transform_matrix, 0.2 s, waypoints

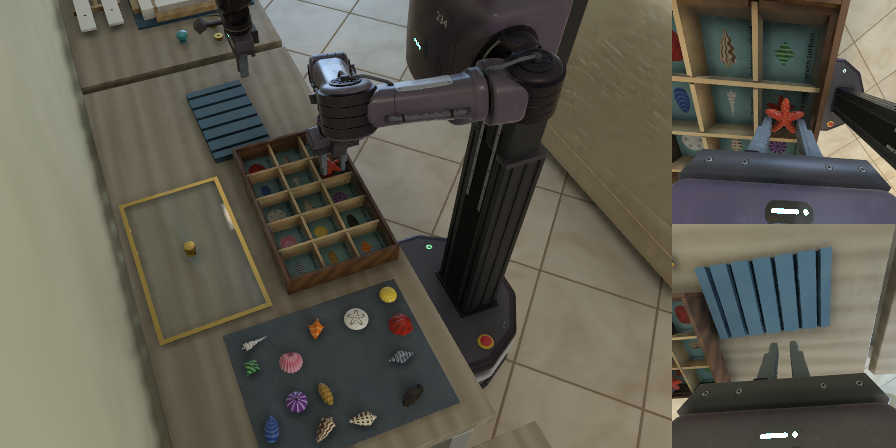R 410 -423 132, 0 0 -100, 0 -100 0, 16. L 293 -107 48, 0 0 -100, -100 1 0, 34. Base. Camera 687 898 1198, -23 -57 -79, -93 37 0
right matrix: 1.000 -0.001 0.002 0.410 -0.001 -1.000 0.002 -0.423 0.002 -0.002 -1.000 0.132; gripper: 0.016
left matrix: -0.009 -1.000 -0.001 0.293 -1.000 0.009 0.002 -0.107 -0.002 0.001 -1.000 0.048; gripper: 0.034
base: 0.000 0.000 0.000

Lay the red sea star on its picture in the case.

right matrix: 1.000 -0.001 0.001 0.409 -0.001 -1.000 0.002 -0.424 0.001 -0.002 -1.000 0.132
left matrix: -0.009 -1.000 0.000 0.294 -1.000 0.009 0.001 -0.107 -0.001 0.000 -1.000 0.031; gripper: 0.032
